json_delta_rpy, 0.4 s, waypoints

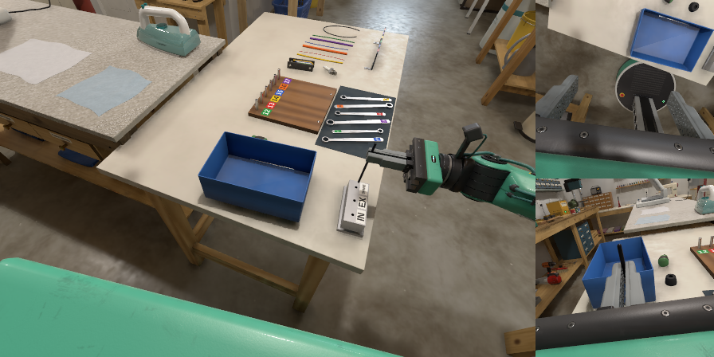R 541 -114 960, 7 100 0, 100 -7 1, 3. L 510 290 1256, 0 0 -100, 0 -100 0, 110. Camera 128 17 1359, 60 14 -79, 22 -97 0

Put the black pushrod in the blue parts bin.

{"right": {"position": {"x": -5.0, "y": 75.7, "z": 35.1}, "rotation": {"roll": -25.7, "pitch": 2.5, "yaw": 0.0}, "grip": 0.00}, "left": {"position": {"x": -0.1, "y": -0.2, "z": 0.1}, "rotation": {"roll": 0.0, "pitch": -0.1, "yaw": 0.0}}}
